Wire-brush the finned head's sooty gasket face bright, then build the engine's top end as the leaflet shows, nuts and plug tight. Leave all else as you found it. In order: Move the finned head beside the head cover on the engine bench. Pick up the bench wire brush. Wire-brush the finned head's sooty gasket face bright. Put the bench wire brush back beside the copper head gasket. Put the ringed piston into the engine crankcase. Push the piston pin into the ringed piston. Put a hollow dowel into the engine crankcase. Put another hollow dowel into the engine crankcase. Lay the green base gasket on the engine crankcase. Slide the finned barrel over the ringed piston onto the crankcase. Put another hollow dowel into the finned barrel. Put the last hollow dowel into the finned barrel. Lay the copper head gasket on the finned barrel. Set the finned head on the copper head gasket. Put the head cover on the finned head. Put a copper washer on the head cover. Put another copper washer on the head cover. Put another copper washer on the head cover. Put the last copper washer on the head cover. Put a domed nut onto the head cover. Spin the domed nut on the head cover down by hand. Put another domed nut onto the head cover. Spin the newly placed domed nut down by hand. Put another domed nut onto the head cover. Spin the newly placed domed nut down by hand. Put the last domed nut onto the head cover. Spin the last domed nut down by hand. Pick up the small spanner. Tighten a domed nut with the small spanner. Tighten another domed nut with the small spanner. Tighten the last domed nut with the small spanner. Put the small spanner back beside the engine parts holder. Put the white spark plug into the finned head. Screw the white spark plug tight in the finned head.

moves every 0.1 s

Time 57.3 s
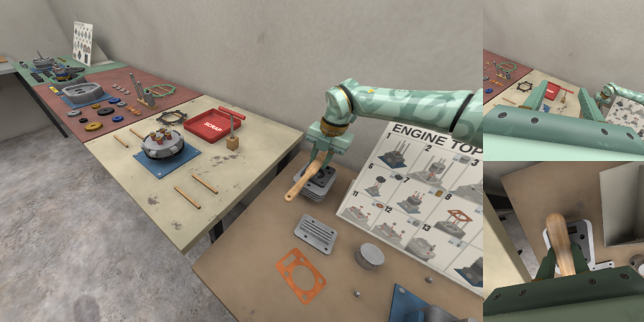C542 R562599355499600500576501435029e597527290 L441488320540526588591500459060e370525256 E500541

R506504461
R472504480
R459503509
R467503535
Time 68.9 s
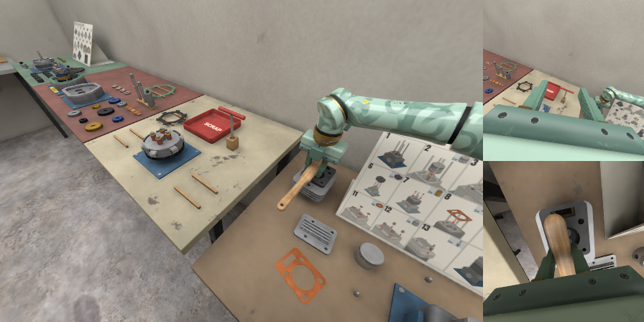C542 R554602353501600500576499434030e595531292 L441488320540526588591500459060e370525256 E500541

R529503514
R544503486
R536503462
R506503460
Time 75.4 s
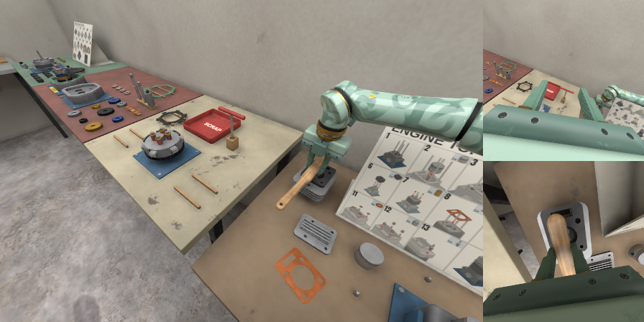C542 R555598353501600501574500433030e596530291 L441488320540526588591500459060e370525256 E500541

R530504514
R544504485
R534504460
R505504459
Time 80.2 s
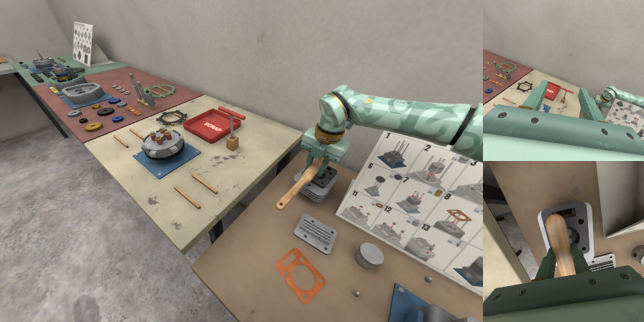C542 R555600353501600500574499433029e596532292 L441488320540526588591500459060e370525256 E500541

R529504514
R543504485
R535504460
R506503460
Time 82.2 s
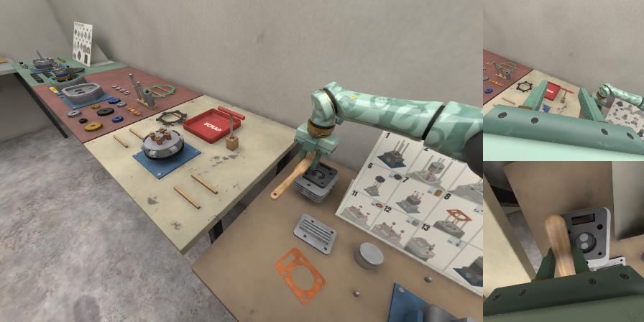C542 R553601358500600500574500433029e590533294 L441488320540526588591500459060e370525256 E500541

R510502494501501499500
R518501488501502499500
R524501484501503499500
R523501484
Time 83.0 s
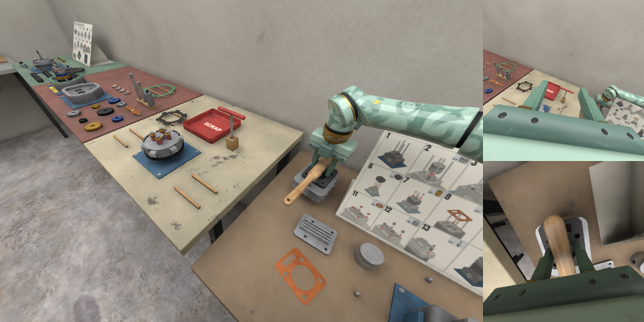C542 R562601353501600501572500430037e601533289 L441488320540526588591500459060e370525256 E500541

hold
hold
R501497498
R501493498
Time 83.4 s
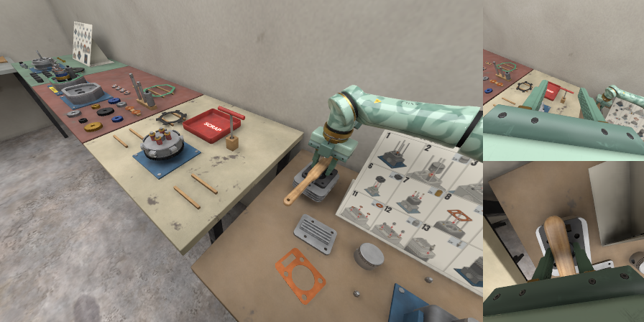C542 R562600353501600501572500430037e601533289 L441488320540526588591500459060e370525256 E500541

R500491498
R500492497
R500495497
hold
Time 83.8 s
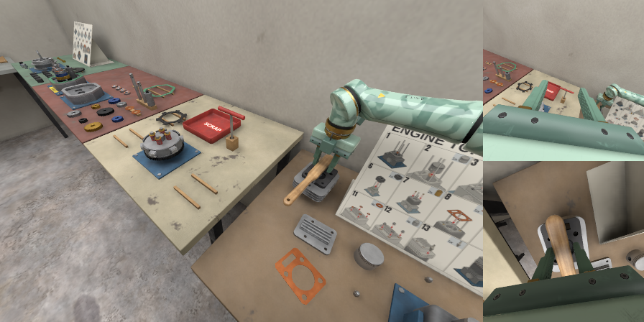C542 R562597353501600501572500430037e601531288 L441488320540526588591500459060e370525256 E500541

hold
R500501498500500500478
hold
hold
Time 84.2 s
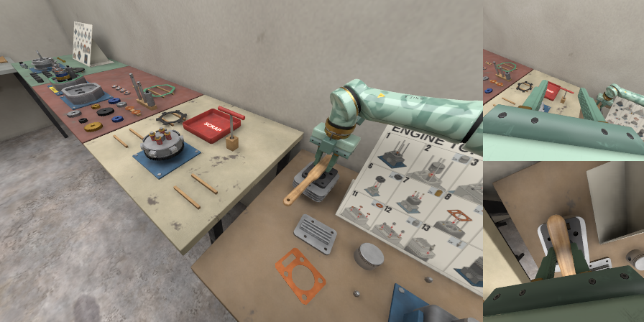C542 R562598353501600501572500430029e601531288 L441488320540526588591500459060e370525256 E500541

hold
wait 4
R504501502
R511502509
R516504498
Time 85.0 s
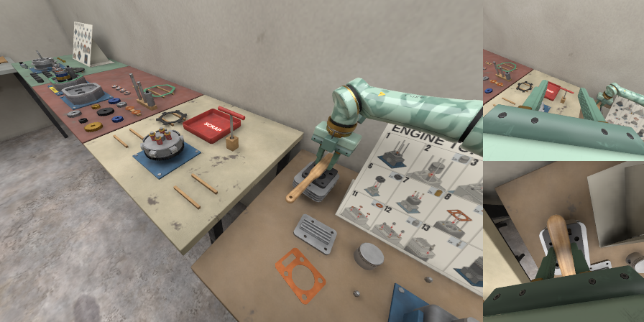C542 R564598355501600501572500430029e600531289 L441488320540526588591500459060e370525256 E500541

R515506470501500499500
R499506463
R471505481500500500500
R459504511
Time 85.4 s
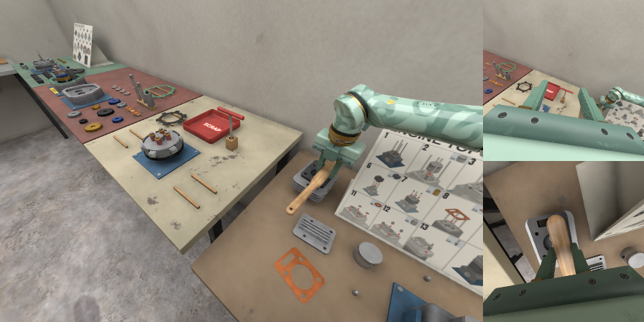C542 R560598347501600502572500430030e605531286 L441488320540526588591500459060e370525257 E500541

R467504537
R497503535
R530503513
R543503484
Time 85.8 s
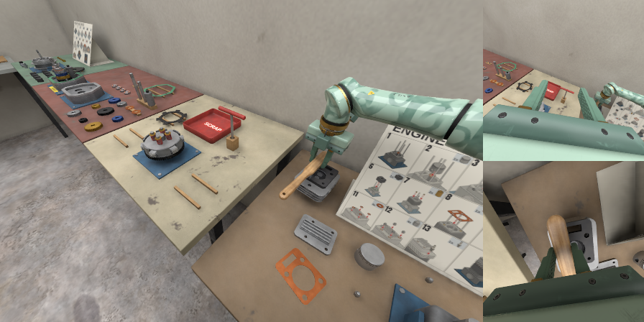C542 R563598357501600502571501430030e596532291 L441488320540526588591500459060e370525256 E500541

R532504459
R503504459
R470504482
R458503512
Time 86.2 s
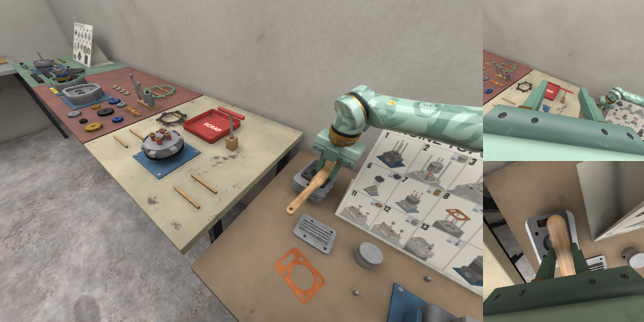C542 R560598347501600502571501430030e606531285 L441488320540526588591500459060e370525256 E500541

R468504537
R497504535
R529504513
R542503485
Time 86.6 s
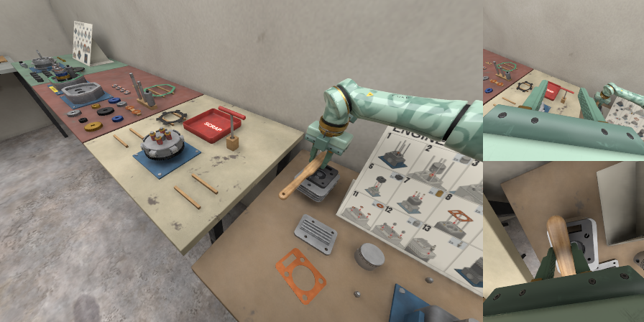C542 R563599357501600502572501430030e596532291 L441488320540526588591500459060e370525256 E500541

R532503459
R503503459
R470503482
R457503512
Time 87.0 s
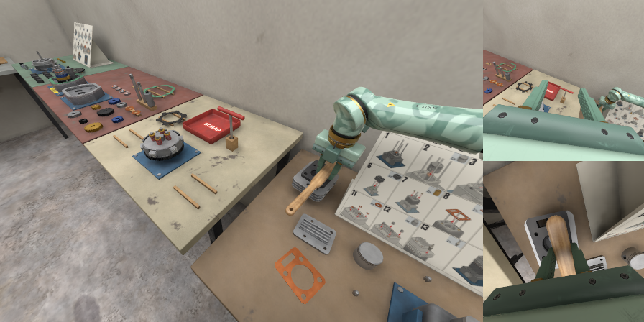C542 R560599347501600502571501430030e606532285 L441488320540526588591500459060e370525256 E500541

R467503537
R497503535
R530503513
R543503484
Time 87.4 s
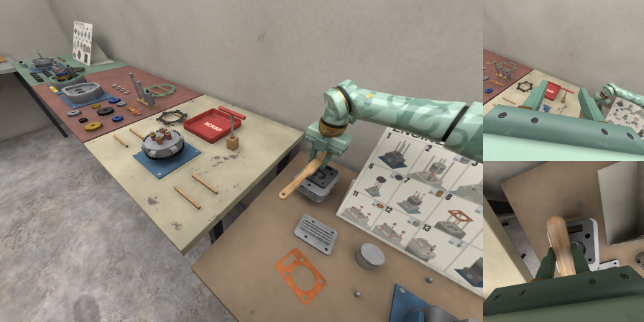C542 R560599357501600502572500430030e597533291 L441488320540526588591500459060e371525256 E500541

R533504459
R503504460
R470503482
R458503512
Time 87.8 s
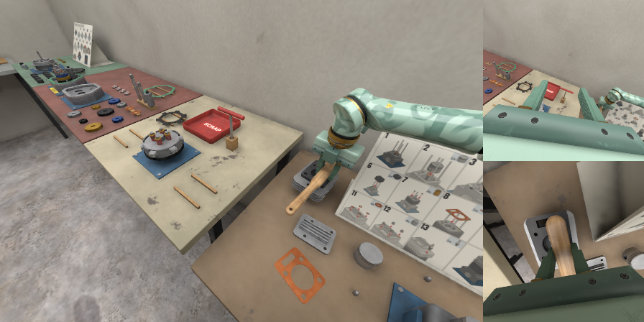C542 R560600347502600502571500430030e606533285 L441488320540526588591500459060e370525256 E500541

R468503537
R497503535
R530503513
R543503484
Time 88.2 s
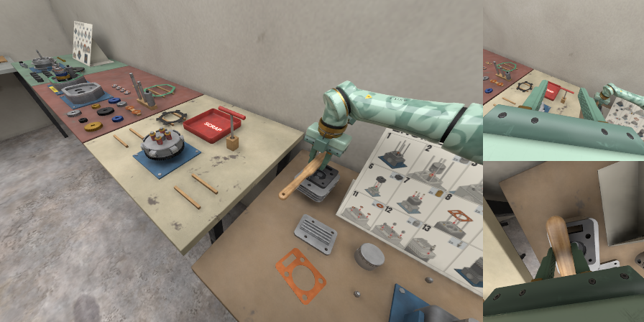C542 R563600357501600502571501430030e596533291 L441488320540526588591500459060e370525256 E500541

R533503459
R503504460
R470503482
R458503512
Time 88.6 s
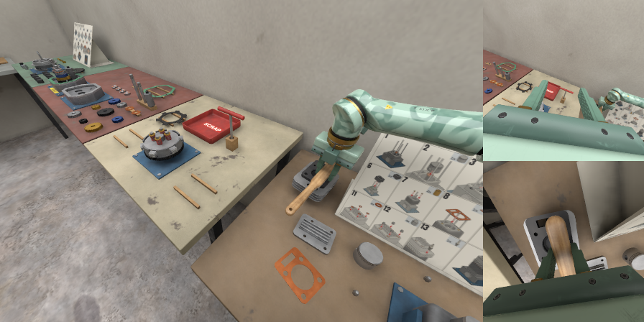C542 R562600346501600502571501430030e606533286 L441488320540526588591500459060e370525256 E500541

R468503538
R498503535
R530503513
R543504484
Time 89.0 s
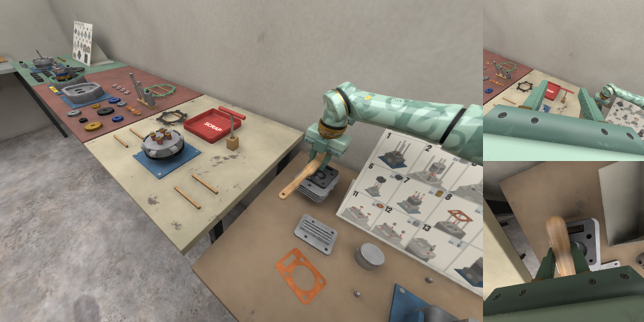C542 R563601357501600502572501430030e596534291 L441488320540526588591500459060e370525256 E500541

R533504460
R503504460
R470504481
R459503512
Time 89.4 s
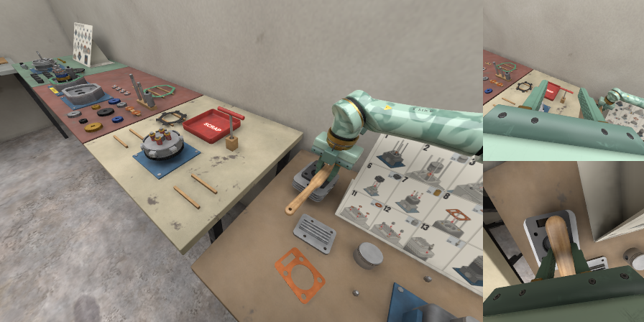C542 R560601347501600502572501430030e606533286 L441488320540526588591500459060e370525256 E500541

R469504537
R498504536
R530503514
R542502485
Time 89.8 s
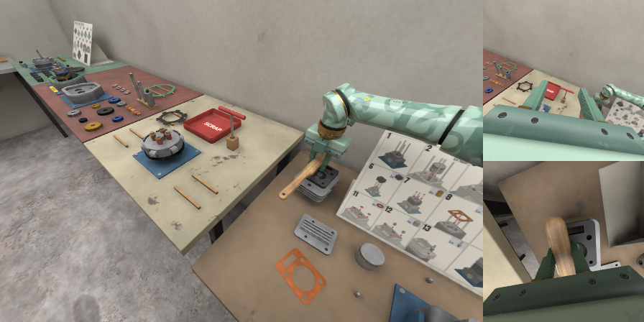C542 R563601357501600502571500430030e596534291 L441488320540526588591500459060e370525256 E500541

R532502459
R503503459
R470503482
R458503513
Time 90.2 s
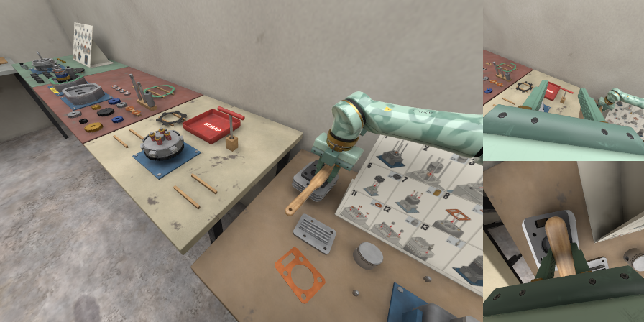C542 R560602347501600502571501430030e606534286 L441488320540526588591500459060e370525256 E500541

R468503538
R498503535
R530503513
R543504485
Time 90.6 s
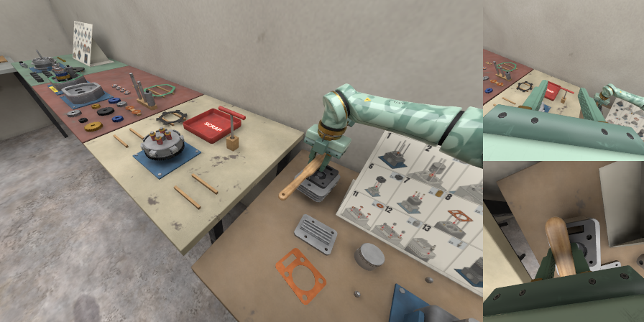C542 R560602357501600501572501430030e596535291 L441488320540526588591500459060e371525256 E500541

R533504460
R504504460
R470502481
R458502512
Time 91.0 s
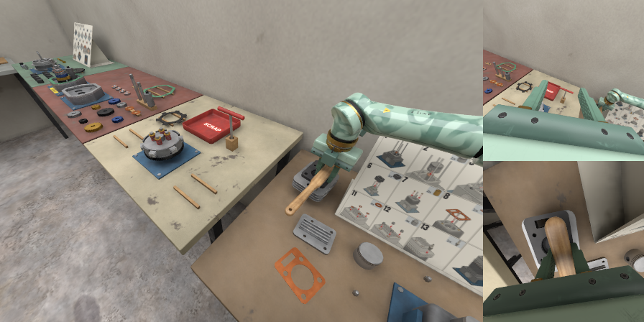C542 R560602347501600502572500430030e606534286 L441488320540526588591500459060e370525256 E500541

R468502538
R498502535
R530503513
R543503484
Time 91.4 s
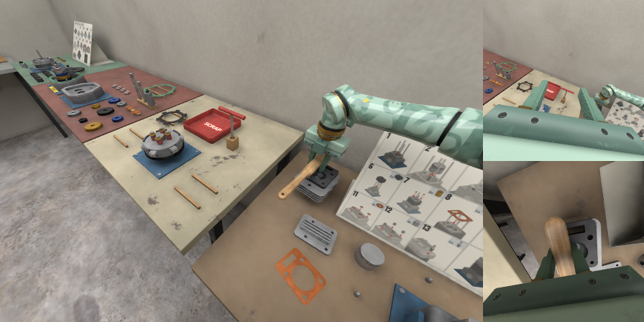C542 R562602357501600501571501430030e596535291 L441488320540526588591500459060e370525256 E500541

R533504459
R504504460
R471504482
R459504512
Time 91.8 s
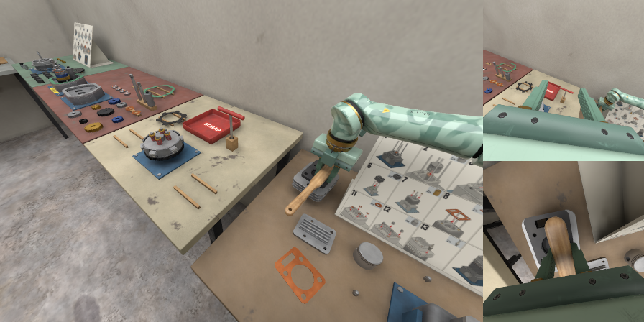C542 R560602347501600502571500430030e606535286 L441488320540526588591500459060e370525256 E500541

R469503537
R486503538
R495503521
hold
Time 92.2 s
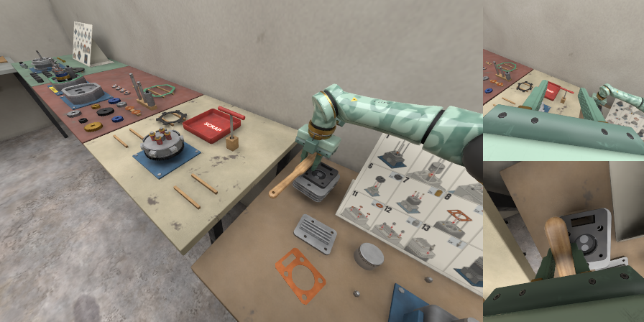C542 R554602359501600501571500430030e591535294 L441488320540526588591500459060e370525256 E500541

hold
hold
R501495498
R500486496501499499500
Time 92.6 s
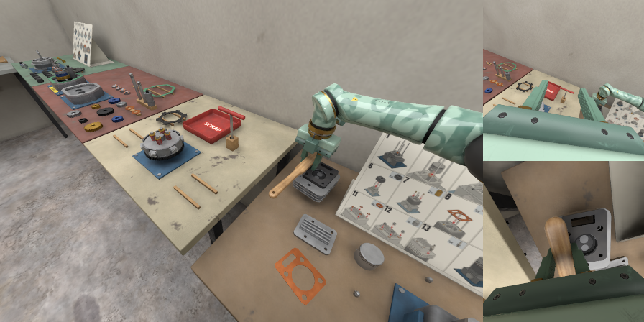C542 R554601358501600502572500430030e591535293 L441488320540526588591500459060e370525256 E500541

R493478482500492499500
R485479465498484499500
R478488451498478499500
R474498444497474499500
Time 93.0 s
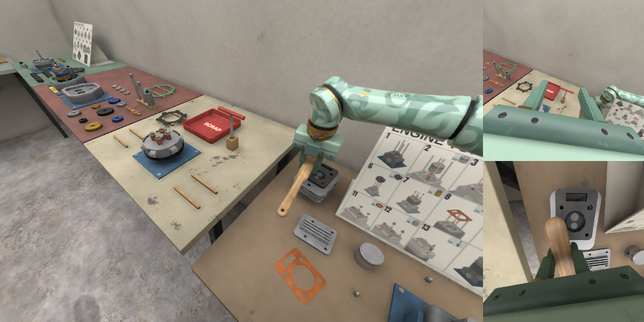C542 R547594344503600502586499450030e597530290 L441488320540526588591500459060e370525256 E500541

R472506440497472499500
R471510440497473500500
R470514440498473500500
R470516440499473501500
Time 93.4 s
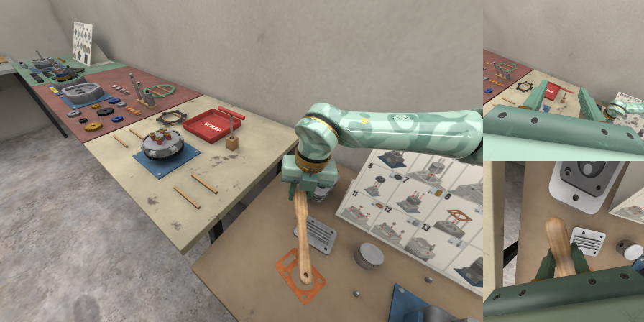C542 R535598320503600501599497487030e600530289 L441488320540526588591500459060e370525256 E500541

R470518440499474501500
R471519440499474501500
R472520441500473501500
R473522441500471501500
